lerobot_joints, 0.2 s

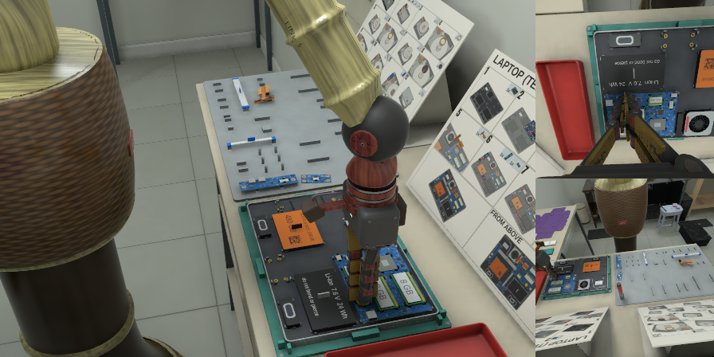R joints 35 45 37 63 0 35 -40, 564 -377 892, -1 0 -100, -9 100 0, 0. Torso joints 411. Camera 384 -1005 1539, 6 82 -56, 99 -10 -5
{"j1.pos": 35.3, "j2.pos": 45.1, "j3.pos": 37.2, "j4.pos": 63.3, "j5.pos": -0.1, "j6.pos": 34.6, "j7.pos": -40.4, "grip.pos": 0, "t1.pos": 411.0}

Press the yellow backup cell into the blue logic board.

{"j1.pos": 35.1, "j2.pos": 44.1, "j3.pos": 37.5, "j4.pos": 64.1, "j5.pos": -0.4, "j6.pos": 34.0, "j7.pos": -40.0, "grip.pos": 30, "t1.pos": 410.5}
